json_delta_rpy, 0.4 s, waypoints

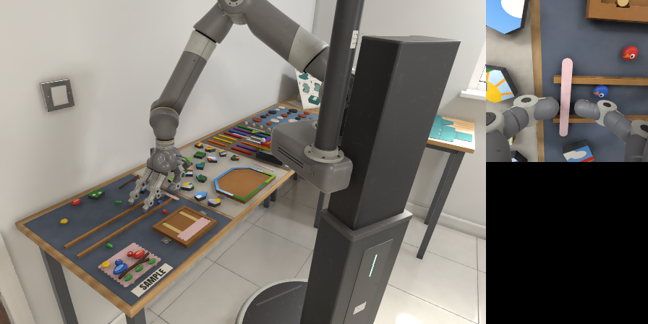R 372 429 815, -3 6 -100, -48 87 6, 18, tips 0 -22 158, 30 122 160, 0 19 160, -30 124 157. Base. Camera -552 644 1414, 78 -43 -45, -46 -88 4

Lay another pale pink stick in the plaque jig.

{"arm": {"position": {"x": 0.0, "y": 0.0, "z": -2.0}, "rotation": {"roll": -0.3, "pitch": 0.2, "yaw": -0.2}, "grip": 0.06, "thumb": {"thumb_x": 0.0, "thumb_y": 5.5, "thumb_z": 0.0}, "index": {"index_x": 0.0, "index_y": 3.0, "index_z": -3.0}, "middle": {"middle_x": 0.0, "middle_y": -4.5, "middle_z": 0.0}, "ring": {"ring_x": 0.0, "ring_y": -0.1, "ring_z": 0.1}}, "base": {"forward": 0.2, "left": 0.0, "turn_left": 0.0}}
